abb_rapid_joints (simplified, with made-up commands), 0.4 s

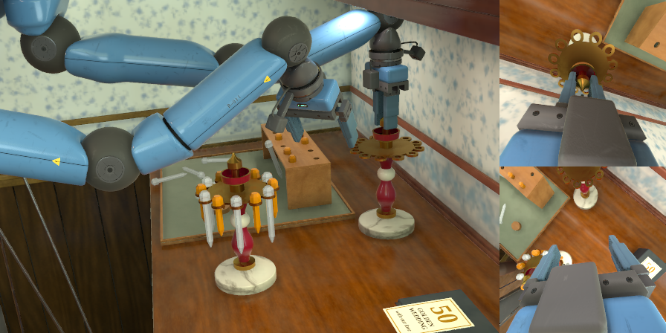R joints -34 63 61 24 -99 -39, 616 254 301, 8 54 -84, 99 -14 0, 94. L joints 26 71 40 0 -111 -164, 680 503 252, 0 0 -100, -66 75 0, 27. Torso joints 633. Base. Camera 897 -709 637, -38 85 -36, 92 38 -8
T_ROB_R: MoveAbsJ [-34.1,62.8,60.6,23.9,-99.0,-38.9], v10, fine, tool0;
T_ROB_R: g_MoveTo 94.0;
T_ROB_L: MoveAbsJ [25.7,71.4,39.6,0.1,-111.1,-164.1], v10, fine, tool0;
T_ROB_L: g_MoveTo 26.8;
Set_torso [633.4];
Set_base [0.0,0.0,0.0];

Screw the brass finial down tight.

T_ROB_L: MoveAbsJ [25.8,71.4,39.6,0.1,-111.1,-164.8], v10, fine, tool0;
T_ROB_L: g_MoveTo 37.8;
Set_base [0.2,0.0,0.0];
